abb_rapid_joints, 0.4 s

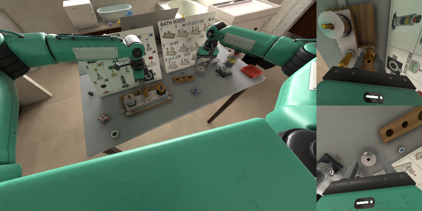R joints 90 58 -95 82 -90 85 -137, 645 -454 61, -1 0 -100, 32 95 -1, 71. L joints 99 14 -104 95 98 -77 -16, 552 -27 85, 0 -1 -100, 100 -9 0, 33. Torso joints 601. Base. Camera 123 -19 527, 52 -13 -85, -24 -97 0
T_ROB_R: MoveAbsJ [89.8,58.4,-95.4,82.0,-89.5,84.7,-137.4], vmax, fine, tool0;
T_ROB_R: g_MoveTo 71.0;
T_ROB_L: MoveAbsJ [99.5,14.2,-103.8,95.1,98.3,-77.1,-16.4], vmax, fine, tool0;
T_ROB_L: g_MoveTo 32.6;
Set_torso [600.7];
Set_base [0.0,0.0,0.0];

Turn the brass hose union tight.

T_ROB_R: MoveAbsJ [89.9,58.4,-95.4,82.0,-89.5,84.8,-137.4], vmax, fine, tool0;
T_ROB_L: MoveAbsJ [98.0,14.5,-102.0,94.9,96.8,-78.9,-65.1], vmax, fine, tool0;
T_ROB_L: g_MoveTo 0.0;
